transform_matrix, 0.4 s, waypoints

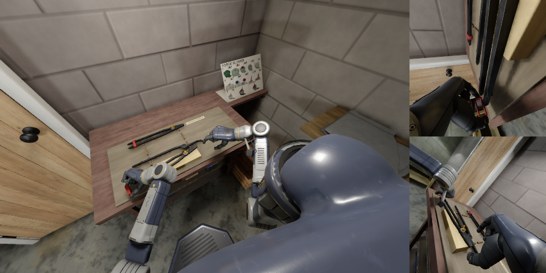R 419 -260 134, 33 38 -87, 56 66 50, 32, tips 15 14 125, 15 80 125, 6 44 74, -10 41 66, -21 39 60. L 449 143 52, -11 77 -63, -99 -15 -1, 29, tips 16 -14 124, 16 -71 125, 7 -45 63, -10 -43 55, -22 -42 51. Base. Camera 99 -40 668, 55 -32 -77, -51 -86 0
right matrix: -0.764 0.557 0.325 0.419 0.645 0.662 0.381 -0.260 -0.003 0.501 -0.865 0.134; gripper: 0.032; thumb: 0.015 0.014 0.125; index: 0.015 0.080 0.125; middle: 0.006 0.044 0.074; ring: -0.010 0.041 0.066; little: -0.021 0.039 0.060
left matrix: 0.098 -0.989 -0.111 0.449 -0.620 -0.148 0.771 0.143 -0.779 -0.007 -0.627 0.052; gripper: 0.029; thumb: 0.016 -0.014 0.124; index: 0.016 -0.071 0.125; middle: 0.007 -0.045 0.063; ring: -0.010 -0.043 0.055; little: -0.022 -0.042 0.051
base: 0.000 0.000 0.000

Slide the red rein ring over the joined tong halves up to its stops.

right matrix: -0.764 0.557 0.326 0.419 0.645 0.662 0.381 -0.261 -0.004 0.501 -0.865 0.134; gripper: 0.033
left matrix: 0.097 -0.989 -0.112 0.449 -0.622 -0.148 0.769 0.143 -0.777 -0.005 -0.629 0.049; gripper: 0.014; thumb: 0.016 -0.032 0.121; index: 0.018 -0.053 0.121
